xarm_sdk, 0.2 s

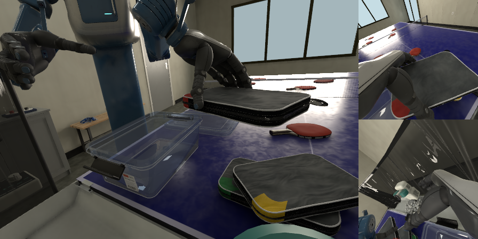R 789 -32 429, 56 78 -28, 79 -61 -10, 136, tips 21 -16 175, 30 148 177, 6 149 178, -18 150 173, -40 147 146. L 854 354 278, 31 14 -94, 39 -92 0, 136, tips 21 33 166, 30 -164 168, 6 -164 168, -18 -165 162, -40 -162 135. Camera 1272 128 391, -92 20 -34, 24 96 -10
right.set_servo_cartesian([789.3, -32.2, 428.6, -160.1, -72.6, 33.2])
right.set_gripper_position(850)
right.move_thumb(21.3, -15.5, 175.3)
right.move_index(29.9, 148.5, 177.0)
right.move_middle(5.6, 149.2, 177.9)
right.move_ring(-17.8, 149.7, 172.7)
right.move_little(-39.9, 147.0, 145.9)
left.set_servo_cartesian([854.2, 353.5, 278.4, -179.7, -20.1, 23.0])
left.set_gripper_position(850)
left.move_thumb(21.3, 32.6, 165.7)
left.move_index(29.8, -164.0, 167.5)
left.move_middle(5.5, -164.0, 168.1)
left.move_ring(-17.7, -164.9, 162.4)
left.move_little(-40.1, -162.1, 135.0)

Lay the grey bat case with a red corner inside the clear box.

right.set_servo_cartesian([789.2, -32.2, 429.0, -160.3, -72.6, 33.3])
right.move_thumb(21.2, -15.5, 175.3)
left.set_servo_cartesian([815.2, 325.2, 265.9, -179.7, -20.0, 12.9])
left.move_thumb(19.4, 9.8, 173.7)
left.move_index(28.9, -151.6, 172.3)
left.move_middle(6.2, -158.3, 169.4)
left.move_ring(-17.0, -163.0, 163.9)
left.move_little(-38.5, -158.1, 138.0)
